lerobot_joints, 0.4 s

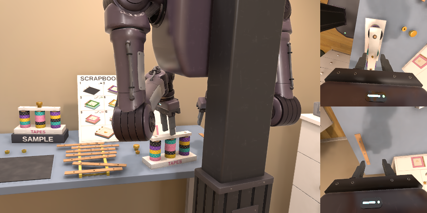R joints -23 -1 -1 121 20 -72 -10, 416 -255 104, 42 -7 -91, 17 99 0, 51. L joints -16 2 -37 119 -6 -98 -42, 295 -16 127, 3 -17 -99, 99 12 1, 41. Torso joints 830. Base. Camera -691 471 472, 89 -40 -23, -41 -91 4
{"right_j1.pos": -22.8, "right_j2.pos": -1.2, "right_j3.pos": -1.5, "right_j4.pos": 120.5, "right_j5.pos": 20.1, "right_j6.pos": -71.9, "right_j7.pos": -10.1, "right_grip.pos": 46, "left_j1.pos": -16.1, "left_j2.pos": 2.2, "left_j3.pos": -36.7, "left_j4.pos": 119.4, "left_j5.pos": -6.1, "left_j6.pos": -98.2, "left_j7.pos": -41.6, "left_grip.pos": 37, "t1.pos": 830.4, "forward.pos": 0.0, "left.pos": 0.0, "turn_left.pos": 0.0}

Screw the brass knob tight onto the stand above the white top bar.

{"right_j1.pos": -22.8, "right_j2.pos": -1.2, "right_j3.pos": -1.5, "right_j4.pos": 120.5, "right_j5.pos": 20.1, "right_j6.pos": -71.9, "right_j7.pos": -10.0, "right_grip.pos": 46, "left_j1.pos": -7.7, "left_j2.pos": 0.1, "left_j3.pos": -32.2, "left_j4.pos": 113.9, "left_j5.pos": -2.7, "left_j6.pos": -102.5, "left_j7.pos": -36.4, "left_grip.pos": 37, "t1.pos": 830.3, "forward.pos": 0.0, "left.pos": 0.0, "turn_left.pos": 0.0}
